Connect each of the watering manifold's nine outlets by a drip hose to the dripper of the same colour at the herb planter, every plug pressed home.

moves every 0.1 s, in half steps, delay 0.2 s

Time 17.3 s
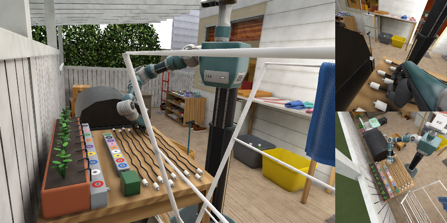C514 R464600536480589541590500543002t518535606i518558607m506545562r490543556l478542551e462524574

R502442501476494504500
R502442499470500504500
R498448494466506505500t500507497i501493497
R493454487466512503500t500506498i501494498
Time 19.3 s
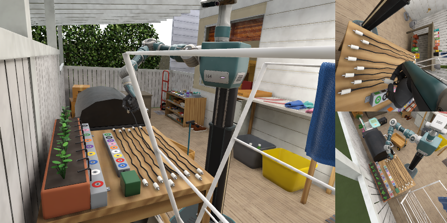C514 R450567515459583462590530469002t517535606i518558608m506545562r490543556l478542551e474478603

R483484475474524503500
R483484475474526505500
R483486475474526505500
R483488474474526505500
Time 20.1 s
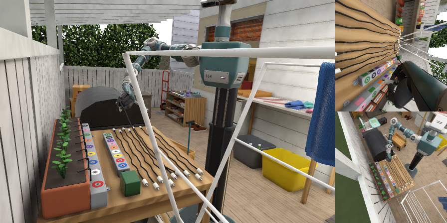C514 R440561505439564454569515429002t517535606i518558608m506545562r490543556l478542551e476479606

R477490469480530503500
R476490465480530503500
R474490463482530503500
R471490462483532505500
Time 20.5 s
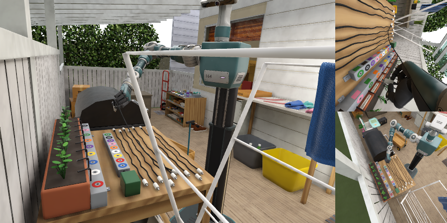C514 R434559499428556459552505415002t517535606i518558608m506545562r490543556l478542551e475486606

R468494463485534506500
R465496462487534505500t501507497i501493497
R463500462491534504500
R461504461493534506500t501509496i501492496
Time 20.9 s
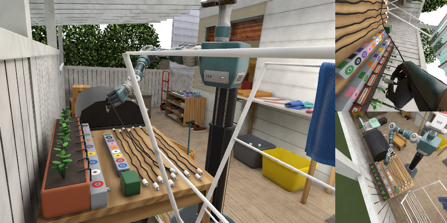C514 R426558492418550472530496405002t517535606i518558608m506545562r490543556l478542551e468492599

R456510458496536507500t502510495i502491495e455526429
R453516456500534508500t502512494i502489494e456526419
R454528458504526509500t502513493i502488493
R461544469508516506500t502514492i503487492
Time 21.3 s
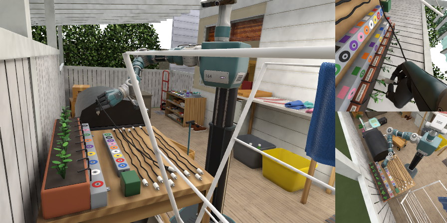C514 R416560484411546492506493400002t517535606i518558608m506545562r490543556l478542551e459498584

R475546484509508502500
R491542496508504500500
R499526502t502512494i503488494
R502508501502500499500t501508496i501492496
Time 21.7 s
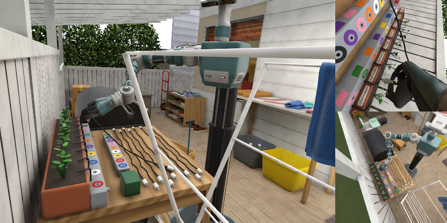C514 R410569480410544502497499400001t517535606i518558608m506545562r490543556l478542551e455503573

Rt501506497i500494497
Rt501507497
hold
hold
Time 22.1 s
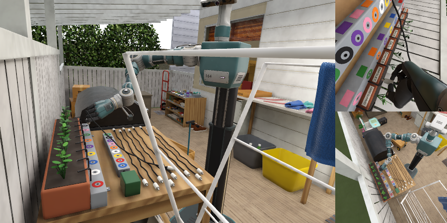C514 R410571480410544502497500400002t517535606i518558608m506545562r490543556l478542551e455503573

hold
hold
R499510498498500501500
R495522497496500501500
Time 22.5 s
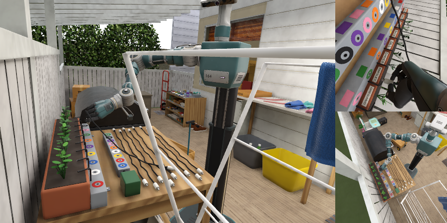C514 R410571480410544502497500400002t517535606i518558608m506545562r490543556l478542551e455503573

R495536495492500500500
R493540496489500499500
R495536497492500500500
R499524498494500502500
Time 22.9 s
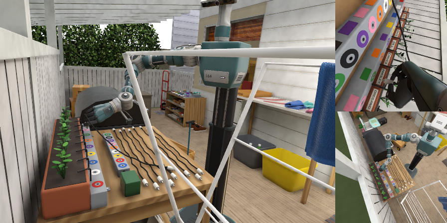C514 R408578479410545500497495400002t517535606i518558608m506545562r490543556l478542551e455507570

R504512501
hold
hold
hold
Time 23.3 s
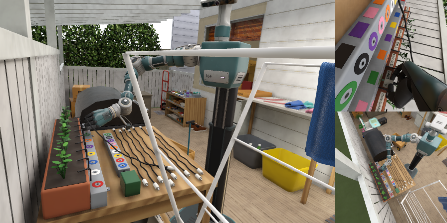C514 R407581479410544499497493400002t517535606i518558608m506545562r490543556l478542551e455509569

R502500499499500498500t501508496i501493496
R501502498t502509496i502492496
R502504499
R504508499
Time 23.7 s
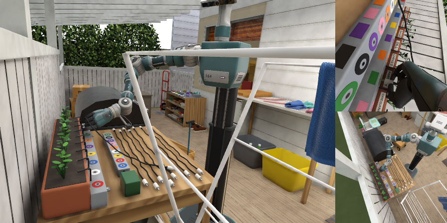C514 R407582478411545499497492400002t517535606i518558608m506545562r490543556l478542551e455509569

R502508501
R502508501
R503508503t502511494i501490494
R505510505t502513493i501488493
